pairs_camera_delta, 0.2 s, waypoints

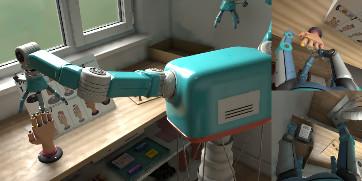R 497 -365 1660, 7 89 46, -93 21 -28, 126, tips 0 -73 123, 72 0 123, 0 72 123, -72 0 123. L -361 59 1167, 8 89 46, -41 -39 83, 18, tips 0 12 123, 78 0 120, 0 -19 124, -85 0 117. Base. Camera 797, -7 -89 -46

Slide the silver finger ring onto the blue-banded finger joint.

R: position x=+0 y=+0 z=+0 | L: position x=+0 y=+1 z=+1 rotation rx=+0.1 ry=-0.1 rz=+0.1 grip=-15 thumb thumb_x=+0 thumb_y=-7 thumb_z=-3 index index_x=+0 index_y=+0 index_z=+0 middle middle_x=+0 middle_y=+11 middle_z=-4 ring ring_x=-2 ring_y=+0 ring_z=-1
